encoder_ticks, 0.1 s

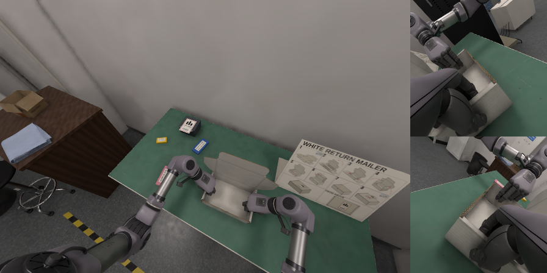R joints 11 8 86 -135 102 87, 411 -126 893, 0 0 -100, -16 99 0, 4, tips 16 37 123, 21 56 124, 5 55 123, -12 43 55, -28 40 51. L joints 7 7 91 -134 98 93, 397 106 896, 0 -4 -100, 6 100 -4, 4, tips 14 -36 123, 21 -56 124, 5 -54 123, -12 -44 56, -28 -40 51. Torso joints 545. Base. Camera 226 32 1649, 52 25 -81, 44 -90 0
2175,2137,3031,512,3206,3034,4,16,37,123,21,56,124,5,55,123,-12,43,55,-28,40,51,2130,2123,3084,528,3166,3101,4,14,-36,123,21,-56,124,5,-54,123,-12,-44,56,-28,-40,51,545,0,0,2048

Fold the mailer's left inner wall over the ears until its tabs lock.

2173,2137,3026,511,3202,3030,0,18,61,113,21,45,120,5,46,119,-12,43,56,-28,40,51,2126,2155,3024,662,3129,3067,0,17,-61,112,20,-45,118,5,-49,120,-12,-43,56,-28,-41,50,545,0,0,2048
